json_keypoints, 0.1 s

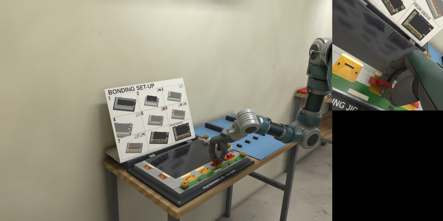R 435 -174 50, 2 -2 -100, 58 -81 3, 7, tips 15 36 124, 23 57 125, 6 59 125, -10 43 56, -22 42 51. Base. Camera 693 796 565, -5 -95 -30, -100 5 1
{"arm": {"points": [432.0, -171.3, 170.2, 426.8, -162.9, 49.9, 442.4, -184.7, 50.7], "thumb": [15.1, 36.3, 123.8], "index": [23.3, 57.5, 125.3], "middle": [6.0, 58.7, 124.9], "ring": [-10.0, 43.2, 55.5], "little": [-21.9, 42.1, 51.2]}, "base": [0.0, 0.0, 0.000]}

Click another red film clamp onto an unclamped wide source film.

{"arm": {"points": [431.8, -171.3, 167.5, 428.6, -165.8, 47.2, 440.3, -182.0, 47.8], "thumb": [17.2, 53.4, 117.6], "index": [21.4, 46.6, 121.3], "middle": [5.3, 50.0, 120.6], "ring": [-10.2, 43.5, 55.4], "little": [-21.5, 42.1, 51.1]}}
